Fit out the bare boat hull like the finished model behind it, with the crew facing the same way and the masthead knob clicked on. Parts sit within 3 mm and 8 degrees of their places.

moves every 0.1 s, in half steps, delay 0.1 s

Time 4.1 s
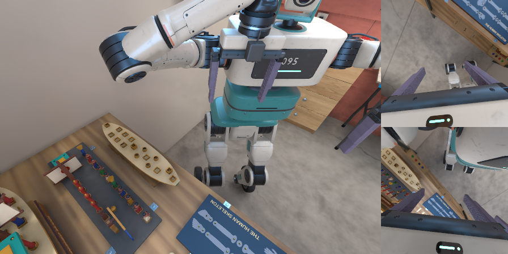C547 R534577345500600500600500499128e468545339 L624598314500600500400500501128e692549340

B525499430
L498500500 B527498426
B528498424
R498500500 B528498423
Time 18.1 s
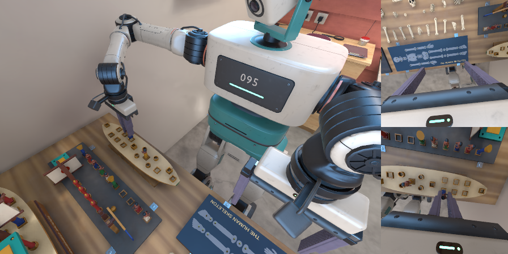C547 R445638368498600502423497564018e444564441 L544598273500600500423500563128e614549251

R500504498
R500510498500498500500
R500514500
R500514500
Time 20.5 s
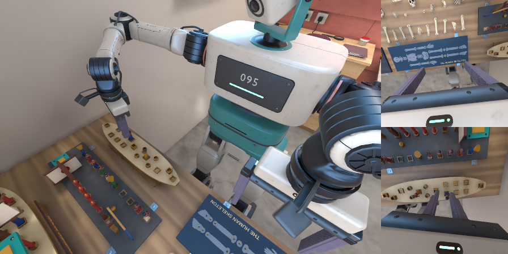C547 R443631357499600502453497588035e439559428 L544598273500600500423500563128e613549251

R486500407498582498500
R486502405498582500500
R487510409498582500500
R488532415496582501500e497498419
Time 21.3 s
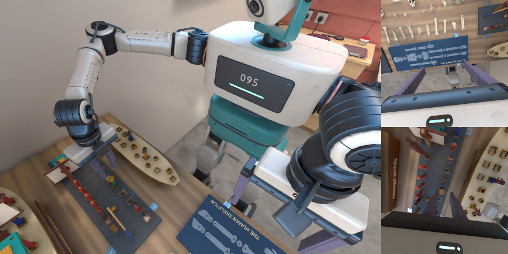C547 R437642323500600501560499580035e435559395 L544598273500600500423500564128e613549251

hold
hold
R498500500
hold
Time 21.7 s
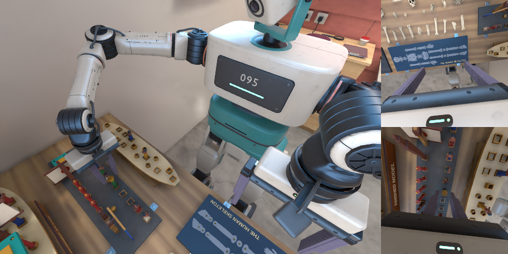C547 R437645322500600500564500577035e435560395 L544598273500600500423500564128e613549251

R500502500
R500516502
R498530502500500498500
R498536500
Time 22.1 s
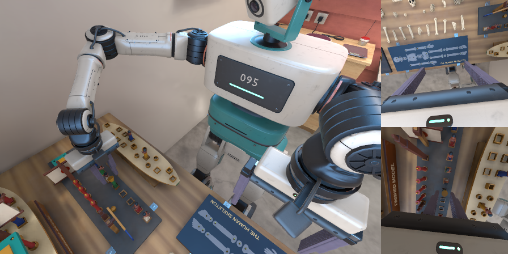C547 R437647322500600500564500577035e435562395 L544598273500600500423500564128e613549251

R498532498
R500520498
R500508500498500500465
hold
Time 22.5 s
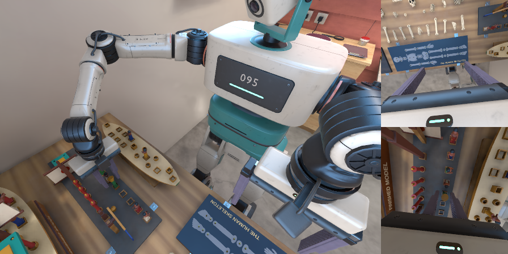C547 R437653322500600500564500577035e435564394 L544598273500600500423500563128e613549251

hold
hold
hold
hold
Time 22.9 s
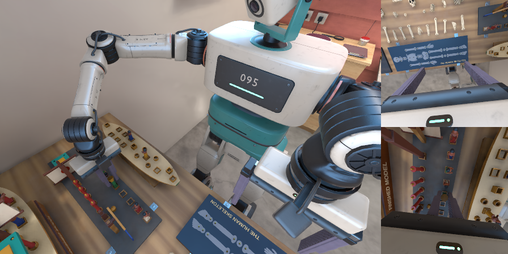C547 R437653322500600499564500577021e435564395 L544598273500600500423500563128e613549251

R500498500
R500490500
R500478500
R497454507
R493430517
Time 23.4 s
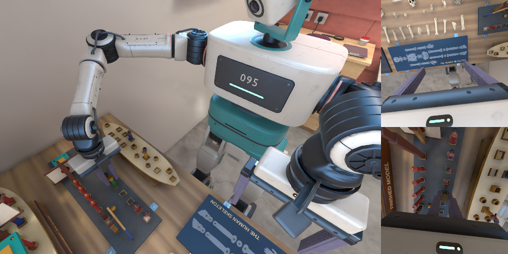C547 R437649323501600499564500577021e435562396 L544598273500600500423500563128e613549251

R483414543
R472406574502500500500
R462410600
R458422613e514488609
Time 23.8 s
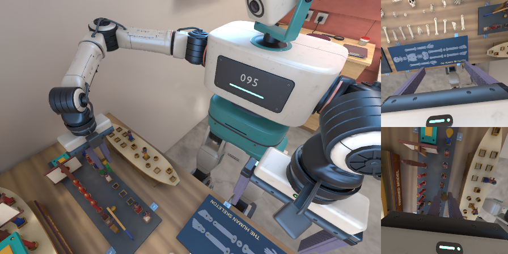C547 R432630334500600499564501577021e436556413 L544598273500600500423500564128e613549251

R455450617e522498606
R455480619
R455502619
R455514617
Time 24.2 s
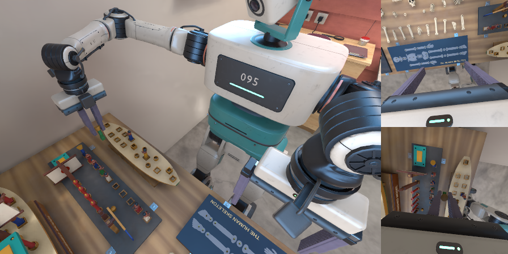C547 R423621360501600499564500577021e442559436 L544598273500600500423500563128e614549251

R456542613
R459566604
R469564578
R480548550
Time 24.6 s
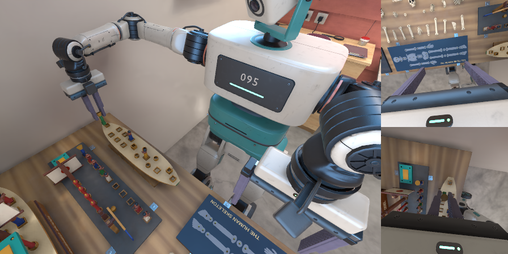C547 R414631384501600499564500577021e450566451 L544598273500600500423500564128e614549251

R492526524
hold
hold
R500500498
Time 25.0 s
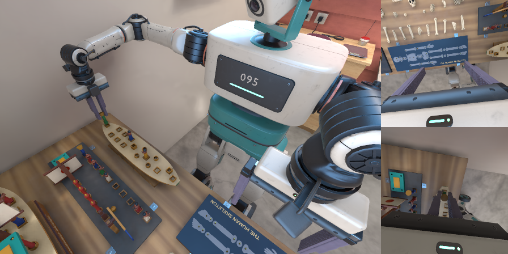C547 R412636389501600500564500577021e452567452 L544598273500600500423500563128e614549251

hold
R498504500500502502500
R500508500499504504500
R500514500
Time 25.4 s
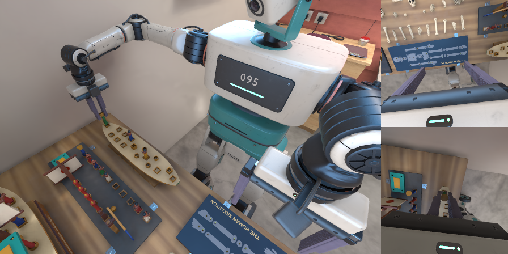C547 R412637389499600500565501576021e452567453 L544598273500600500423500564128e614549251

R500518500500502500500
R500516498
R500510498
R500504500
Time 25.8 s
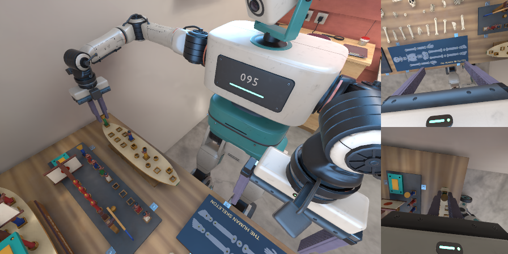C547 R412640389499600500565501576021e452567453 L544598273500600500423500564128e614549251

hold
hold
R500504500500500500510
hold
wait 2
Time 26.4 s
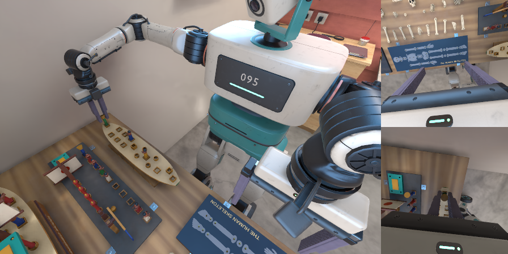C547 R412640389499600500565501576024e452567453 L544598273500600500423500564128e614549251

hold
hold
R500488500
R500470500
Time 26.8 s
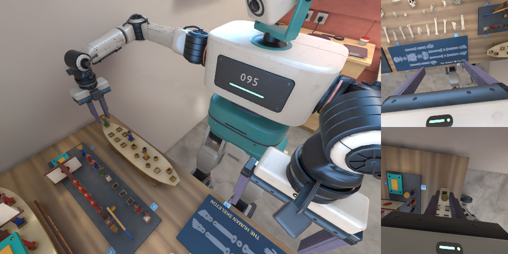C547 R412640389499600500565501576031e452567453 L544598273500600500423500563128e614549251

R500454498500500500504
R497442496
R491452481
R479476459
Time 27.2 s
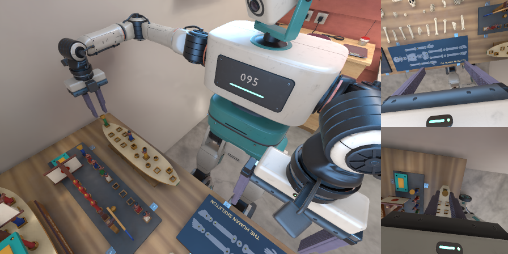C547 R410628386499600499565501576035e451566451 L544598273500600500423500563128e614549251

R467498435
R457512412500498498500e453470415
R453534402
R452562405500498500500
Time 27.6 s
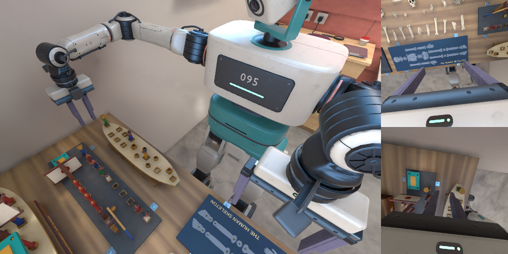C547 R402631369500600500565500576035e441560434 L544598273500600500423500563128e614549251

R463574423
R473562448
R485540472
R494518489
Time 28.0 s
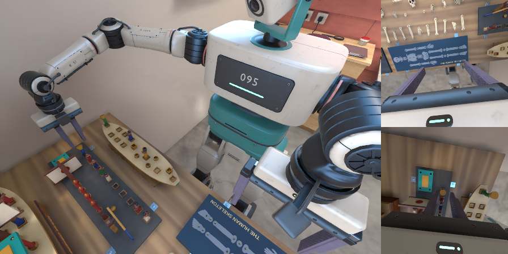C547 R396644357501600500564499577035e436562418 L544598273500600500423500564128e614549251

hold
hold
hold
R498514502
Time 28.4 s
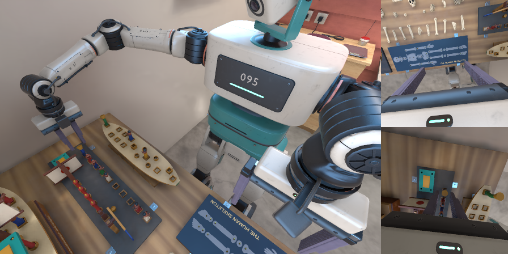C547 R396645356500600500564500577035e436562418 L544598273500600500423500564128e614549251

R499530504
R498538502500498500500
R500534500
R500522500
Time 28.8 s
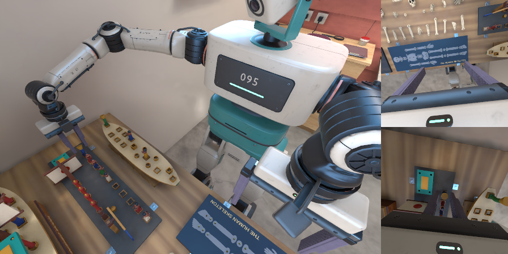C547 R396652357500600500563500577035e436564417 L544598273500600500423500563128e614549251

R500508500500500500465
R500502500
hold
hold
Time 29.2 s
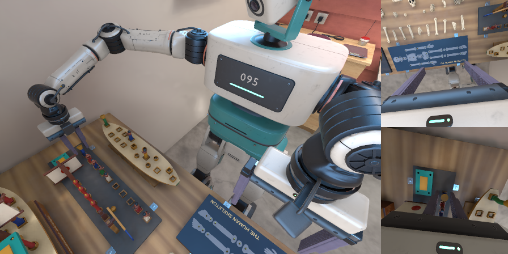C547 R396653357500600500563500577035e436565417 L544598273500600500423500563128e614549251

hold
hold
R500498502
R500490502
